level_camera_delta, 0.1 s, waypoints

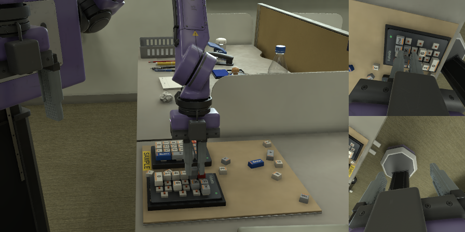R -205 196 420, 0 100 0, -57 0 -82, 94. L 40 395 625, 2 99 -12, -100 0 -10, 16. Base. Camera 466, 0 40 91, 100 1 0

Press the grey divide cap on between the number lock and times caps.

R500500500 L501516502499502500498 B501500500
